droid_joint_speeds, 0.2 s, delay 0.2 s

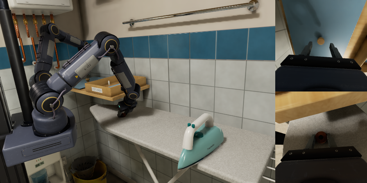R joints -9 56 -7 96 -139 -41 51, 465 -5 896, -11 63 -77, 99 17 0, 41. L joints 21 20 -20 78 -9 70 -18, 406 527 1091, 0 0 -100, 33 -94 0, 61. Torso joints 588. Base. Camera 43 -1079 1354, 43 86 -27, 88 -47 -8

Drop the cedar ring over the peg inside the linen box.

[-0.04, -0.20, -0.10, 0.03, -0.07, -0.18, 0.08, 0.99, 0.00, 0.00, 0.00, 0.00, 0.00, 0.00, 0.00, 0.45, 0.000, 0.000, 0.000, 0.00]
